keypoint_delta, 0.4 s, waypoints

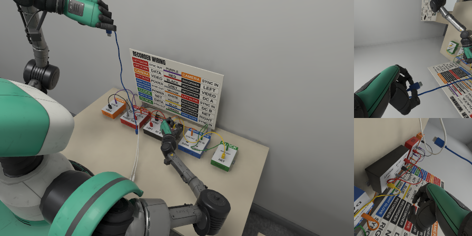R -11 761 727, 60 18 78, -79 0 61, 0, tips 18 36 106, 19 58 107, 6 44 74, -10 40 66, -21 39 60. L -213 249 662, 41 57 72, -87 -1 50, 5, tips 19 -32 107, 19 -59 108, 7 -45 63, -10 -44 56, -22 -42 51. Base. Camera 917, -1 70 71, 100 1 0

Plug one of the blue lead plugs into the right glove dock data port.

R500500500501499501501499501t500500500i500499501m500500500r500500499l500500500 L500500500505500498496500503t500492496i501508495m500500500r500500500l500500500 B500500500
